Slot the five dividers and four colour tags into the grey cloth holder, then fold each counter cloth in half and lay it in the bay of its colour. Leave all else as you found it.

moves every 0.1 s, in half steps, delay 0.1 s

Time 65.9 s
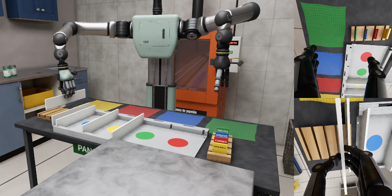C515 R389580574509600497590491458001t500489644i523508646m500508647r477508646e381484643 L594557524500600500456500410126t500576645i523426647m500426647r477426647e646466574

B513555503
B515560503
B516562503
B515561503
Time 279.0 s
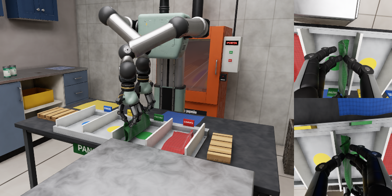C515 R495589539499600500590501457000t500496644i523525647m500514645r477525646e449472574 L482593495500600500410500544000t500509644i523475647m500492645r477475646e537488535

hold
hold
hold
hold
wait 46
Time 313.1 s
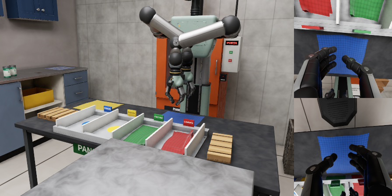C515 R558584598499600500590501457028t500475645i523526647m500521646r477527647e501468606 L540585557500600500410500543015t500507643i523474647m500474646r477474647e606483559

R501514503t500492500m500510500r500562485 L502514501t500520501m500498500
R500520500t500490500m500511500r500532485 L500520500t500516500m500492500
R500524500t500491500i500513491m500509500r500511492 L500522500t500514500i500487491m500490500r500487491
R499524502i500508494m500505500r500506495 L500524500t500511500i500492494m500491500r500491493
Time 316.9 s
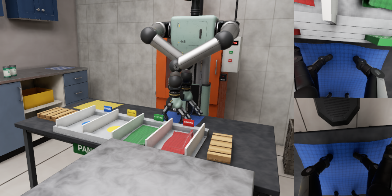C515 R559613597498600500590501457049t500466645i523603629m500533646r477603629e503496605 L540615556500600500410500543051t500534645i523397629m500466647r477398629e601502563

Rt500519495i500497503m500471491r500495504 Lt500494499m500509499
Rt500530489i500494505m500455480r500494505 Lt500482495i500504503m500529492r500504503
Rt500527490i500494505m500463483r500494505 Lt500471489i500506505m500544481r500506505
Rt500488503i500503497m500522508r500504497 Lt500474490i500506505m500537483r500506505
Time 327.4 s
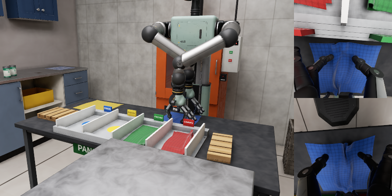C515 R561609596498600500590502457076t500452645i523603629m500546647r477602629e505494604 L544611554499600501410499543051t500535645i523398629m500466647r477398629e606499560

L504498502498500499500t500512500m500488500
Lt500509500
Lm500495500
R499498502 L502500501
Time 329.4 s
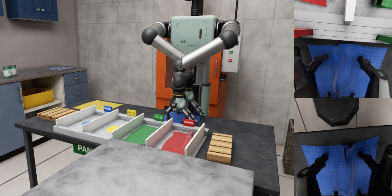C515 R561613596498600500590502457077t500451645i523603629m500547646r477602629e504497604 L545615554500600500410500543077t500548645i523398629m500453647r477398629e606501561

hold
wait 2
Rt500497500m500504501 L499500502500500500500t500504500m500495500
Rt500493500m500509501 Lt500508500m500491500
Rt500490500m500514500 Lt500510500m500486500
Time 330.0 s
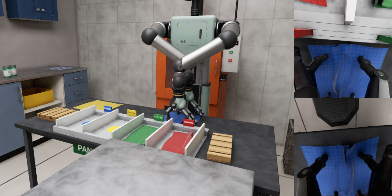C515 R561613596499600500590501457078t500451645i523603629m500547646r477602629e504498604 L545615554500600500410500543078t500549645i523398629m500453647r477398629e605501561

Rt500489500m500519499 Lt500512500m500481499
Rt500487500m500523498 Lt500512500m500479498
Rt500488500m500520497 Lt500512500m500478496
Rt500489500m500517497 Lt500510500m500489499
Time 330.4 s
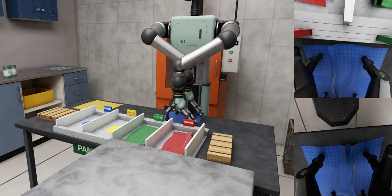C515 R561614596499600500590501457107t500439645i523603629m500565647r477602629e504498604 L545615554500600500410500543109t500561645i523398629m500435646r477398629e605501561

Rt500489500m500505500 Lt500512499m500497501
Rm500498502 L498498504m500502502
Rm500495503
Lt500502500
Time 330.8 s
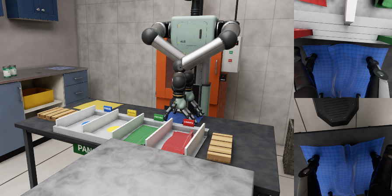C515 R561614596498600500590501457126t500426645i523603629m500578645r477602629e505498604 L545615554500600500410500543126t500574645i523398629m500424646r477398629e605501561

hold
Rm500498500
R499500502
R498500504m500498500 L498498504
hold
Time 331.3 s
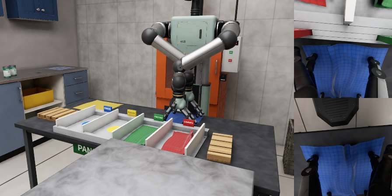C515 R561614596498600500590501457126t500424645i523603629m500574646r477602629e504498604 L545615554500600500410500543126t500576645i523398629m500425646r477398629e605501561

hold
L499500502
R498498504
L498498504
Lm500501501
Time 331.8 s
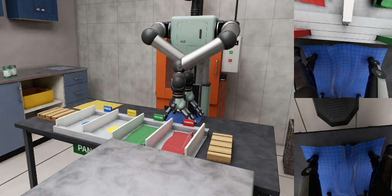C515 R561614596498600500590501457126t500424645i523603629m500574646r477602629e504498604 L544615554500600500410500543126t500576645i523398629m500425646r477398629e605501561

R499500502 L498498504
Rm500500501
hold
L498498504
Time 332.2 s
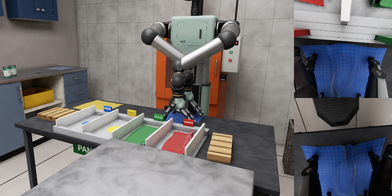C515 R560614596498600500590501457126t500424645i523603629m500574646r477602629e504498604 L544615554500600500410500543126t500576645i523398629m500425646r477398629e604501561

R499500502 Lm500502500
hold
R499500502m500499500
hold
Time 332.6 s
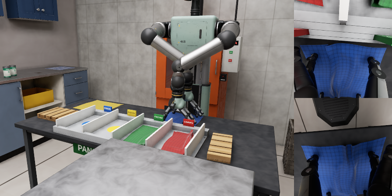C515 R560614596499600500590501457126t500424645i523603629m500574647r477602629e504498605 L543615555500600500410500543126t500576645i523398629m500426646r477398629e604501562

Rm500499499
hold
R499500502498500499500 L499500502499500497500
R498500504497500496500 L499500502498500495500
R496500505498500495500 L496500505m500499500
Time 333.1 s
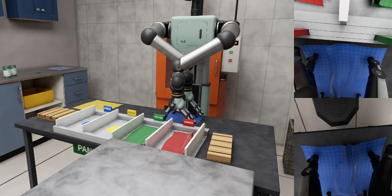C515 R560614596499600499590500457126t500424645i523603629m500573646r477602629e503498605 L543615554501600500410501543126t500576645i523398629m500427646r477398629e603502562

R490500506 L493500505
R485502508 L492500507498500499500
R484502510t500499499 L489500508
R482502509 L487500509
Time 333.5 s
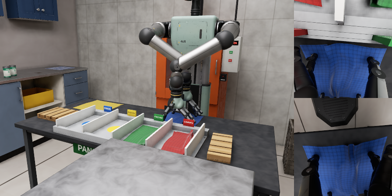C515 R559613597501600499590499457126t500426646i523603629m500573646r477602629e500497605 L542615555502600499410502543126t500575645i523398629m500426646r477398629e601502563

R482502509 L487502509
R482502509t500496498 L489502508
R484502510498500499500t500496498 L489500508
R485502508t500496498 L489500508t500502499
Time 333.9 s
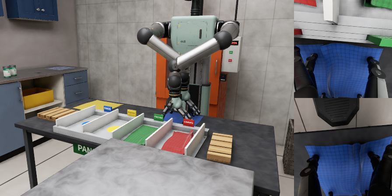C515 R555613598501600499590499457126t500426645i523603629m500573646r477602629e498497606 L540615556502600499410502543126t500575645i523398629m500426646r477398629e600502563

R485502508 L489500510
R484500510e487494505 L491502509
R485500508 L491502509
R488500506 Lt500502499
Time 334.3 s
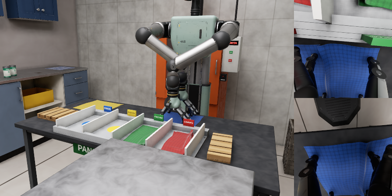C515 R552614600500600499590499457126t500424644i523603629m500573646r477602629e495496607 L538615557502600499410503543126t500575645i523398629m500426646r477398629e598502564

R496500505t500498500 L496500505
L498500504t500503499
hold
hold
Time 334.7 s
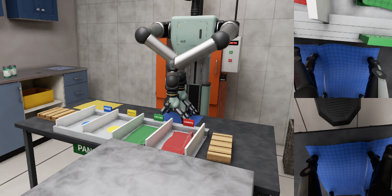C515 R552613600500600499590499457126t500423645i523603629m500573646r477602629e494496607 L537615557502600499410502543126t500576644i523398629m500426646r477398629e597502565

R498494504t500499500 L501492503t500502500
R498482504 L501480503t500501500
R499482502t500501500 L499480502
Lt500498501
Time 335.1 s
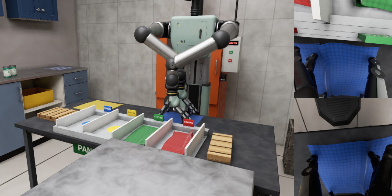C515 R551611600501600499590499457126t500422645i523603629m500573646r477602629e494495608 L537613557503600499410503543126t500578644i523398629m500426646r477398629e597501564

R502496501
L502498501
Lt500499500
hold
Rt500503500m500496500 L502498501t500497500m500503500
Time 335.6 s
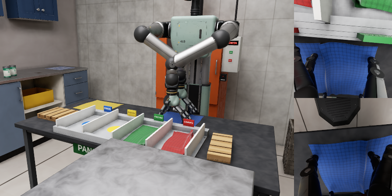C515 R551611600501600499590499457126t500424645i523603629m500573646r477602629e493494608 L537612557503600499410503543126t500576645i523398629m500426646r477398629e597501564

R507498499t500507500m500493500 L507498499t500494500m500507500
R512498497t500509500m500491500 L511498496t500491500m500509500
R513498495t500510500m500490500 L513498495t500490500m500510500
R513498495502500501500t500510500m500490500 L512496497502500501500t500490500m500510500
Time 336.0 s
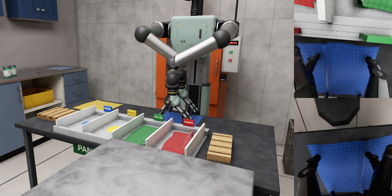C515 R553611600501600499590499457115t500432645i523603629m500564646r477602629e494494607 L538612557503600499410503543116t500568645i523398629m500434647r477398629e598500564

R513498495t500509500m500489500 L511496496t500492500m500510500
R512498497499500502500t500507499m500494500 L511498496t500493499m500510500
R512498497499500502500t500506499m500494500 L511498496499500502500t500494499m500505500
R512498497t500507500 L511498496t500494499m500504500
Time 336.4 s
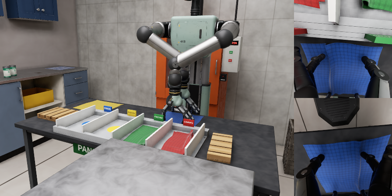C515 R556610598500600499590500457094t500442645i523603629m500554646r477602629e497495606 L541612556502600499410502543094t500558645i523398629m500447647r477398629e600500563

R511498496t500501501m500489500r500499501 L512496497t500500501i500501501m500508501r500500501
R511498496502500501500t500497500m500499500r500501500 L512498497502500501500t500504500i500499500m500501500r500499500
R512498497t500499500 L511498496t500501500m500500499
R512498497t500504499 L510500498t500495499m500498499
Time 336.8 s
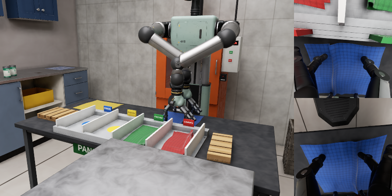C515 R558610597499600500590501457087t500443645i523603629m500548646r477603629e500495605 L543612554501600500410501543090t500558645i523397629m500451647r477397629e603499561

R507502499499500502500 L506502501t500487500i500502502m500515499r500502501
R502506501t500504500 L504506502t500497500i500500499m500499500r500501501
R499508502 L501508503t500499500r500499499
R499508502 L499508502i500498498r500499499
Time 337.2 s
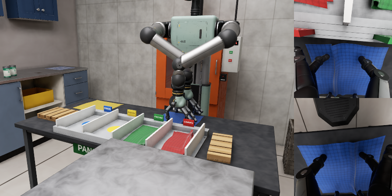C515 R559611597499600500590501457085t500447645i523603629m500550646r477602630e502496605 L544613554501600500410501543079t500551645i523400631m500455646r477398630e605500561

R499508502 L499506502i500496496m500497500
R499508502 L499506502i500496496
R501508503e503500499 L501508503
R501506503 L501506503i500496496
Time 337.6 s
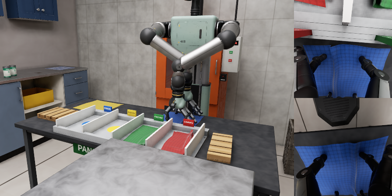C515 R559614597499600500590501457084t500448645i523602629m500550646r477602630e503497605 L544615554501600500410501543085t500552645i523401632m500450646r477398629e604501562

L501502503i500496496
Rm500501501
Lt500501500
hold
Rt500502500m500497501 Lt500498500i500497497m500503500
Rt500505500m500493500 Lt500494500m500507500
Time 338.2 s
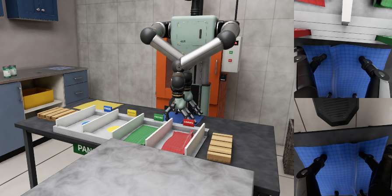C515 R559613597499600499590500457084t500448645i523603629m500550646r477602630e502497605 L544615554501600500410501543085t500552645i523401632m500449646r477398629e604501562

R499504502t500509500m500490500 Lt500491500m500510500
Rt500511500m500488500 Lt500489500m500513500
Rm500499500 Lt500490500m500513501
Rt500509500 Lt500492500m500513501
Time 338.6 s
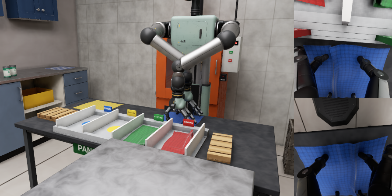C515 R559613596499600499590501457076t500453645i523603629m500547646r477602630e503497605 L544615554501600500410501543073t500546645i523402633m500456646r477398629e604501562

Rt500508500 Lt500493500m500503500
Rt500508500 Lt500493500m500499500
Ri500499501m500483500r500499500 Lt500490500m500499500
Rt500521496i500497503m500461493r500497502 Lt500488500
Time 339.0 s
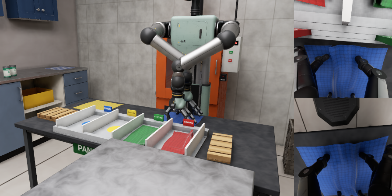C515 R559614597499600500590501457075t500457645i523602629m500549646r477602630e503497605 L544615554501600500410501543067t500540645i523402633m500456647r477398629e604501562

Rt500534491i500494505m500444482r500495504 Lt500488500m500501500
Rt500538487i500493506m500450478r500495504 L504504500500500500500t500492498i500497497m500515499r500501501
Rt500534487i500494505m500468484r500496503 Lt500479494i500499499m500537492r500504504
Rt500521493i500494505m500487498r500497502 Lt500467487i500502502m500554480r500506505
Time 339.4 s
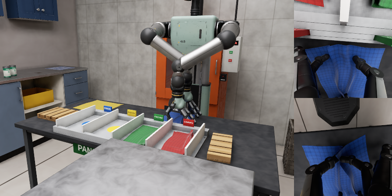C515 R559614597498600500590501457000t500484639i523597634m500500633r477592638e503497605 L544615554501600500410501543056t500533645i523402633m500459646r477398630e604501562

Rt500515496i500493505m500492501r500497502 Lt500465485i500504503m500548477r500506505
Rt500512497i500493505m500497503r500497502 Lt500473489i500505504m500528486r500506505
Rt500510498m500502506 Lt500483496i500506504m500512498r500506505
Rt500508499m500505506r500501499 Lt500489498i500507504m500506501r500507505
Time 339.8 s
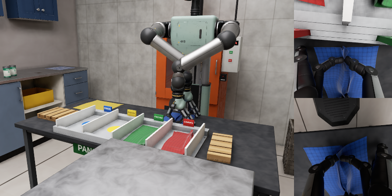C515 R559614597498600500590501457000t500484643i523589640m500500637r477586642e503497605 L544616554501600500410501543000t500511640i523407637m500495637r477405635e604502562

Rt500506499i500499500m500506505 Lt500493499i500505504m500502503r500507505
Rt500504500i500502499m500505504r500504497 Lt500493499i500506504m500498504
Rt500502500i500505497m500504503r500507495 Lt500495500i500506503m500497504r500503502
Rt500501500i500508494m500504502r500509494 Lt500497500i500501501m500496503r500500499
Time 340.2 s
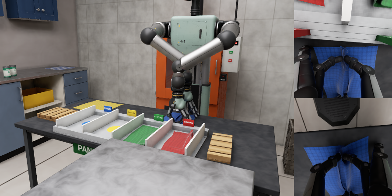C515 R559614597498600500590502457001t500487644i523586642m500507644r477584643e503497605 L544615554501600500410501543000t500510643i523414642m500492642r477412641e604502562

Ri500508494r500511493 Lt500498500i500497498m500497502r500497498
Rm500504502r500510493 Lt500499501i500496497m500497502
Ri500502498r500508494 Lt500500501i500492494m500497502r500498498
Rt500502500i500502498m500501501r500505496 Lt500498500i500488492m500500501r500494496
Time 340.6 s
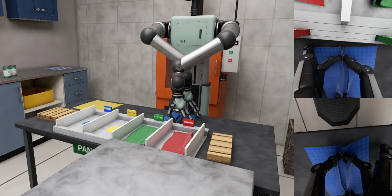C515 R559614597498600500590501457002t500487644i523594636m500507644r477595636e503497605 L544615554501600500410501543002t500509644i523416643m500489644r477409639e604502562

Rt500507498i500499500m500493498r500502498 Lt500493497i500489492m500509497r500496497
Rt500512495i500496503m500486493r500498501 Lt500487494i500494496m500517492r500502501
Rt500515493i500494504m500483491r500496503 Lt500486493i500500499m500518491
Ri500493504r500497502 Li500501501r500506504
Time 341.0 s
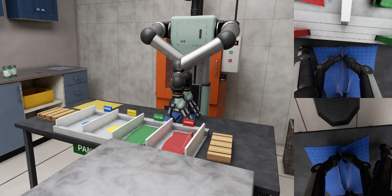C515 R559614597498600500590501457000t500488644i523592637m500506644r477593637e503497605 L544615554501600500410501543000t500508644i523408638m500491644r477408638e604502562

R504502502i500493504r500498501 Li500502501r500507504
Rt500514494i500493504 Li500501500r500507504
Rr500501499
Ri500494503 Lr500505502
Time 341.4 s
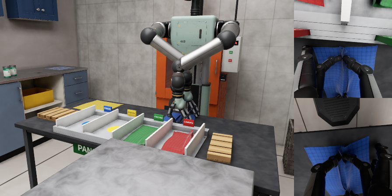C515 R559614597498600500590501457000t500488644i523584642m500506644r477586642e503497605 L544615554501600500410501543000t500508644i523414642m500491644r477416642e604502562

Ri500495503 Lr500504502
Ri500496502 Li500496497r500504502
Rr500504497
hold
R504498502 L504498502
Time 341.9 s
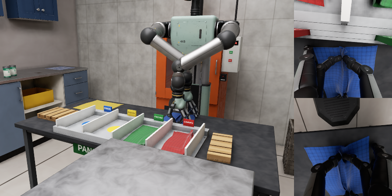C515 R559614597498600500590501457000t500488644i523578645m500506644r477584643e503497605 L544615554501600500410501543000t500508644i523416643m500491644r477421645e604502562

R504496502 L504494502r500501500
R502490501 L502490501
R501484503 L500484500
R499482502 L501480503
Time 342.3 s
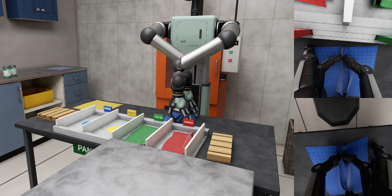C515 R559612597499600500590501457000t500489644i523578645m500506644r477584643e503497605 L544614554501600500410501543000t500508644i523416643m500490644r477423645e604501561

R499478502 L500478504
R501474503 L501474503
R501472503 L501472503
R500472500 L499470502
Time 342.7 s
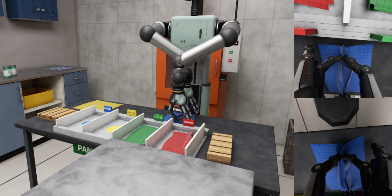C515 R559607597499600500590501457000t500489644i523578645m500506644r477584643e502494605 L544609554501600500410501543000t500508644i523416643m500490644r477423645e606498560

R500474500 L500474500
L501484503
R501494503
hold
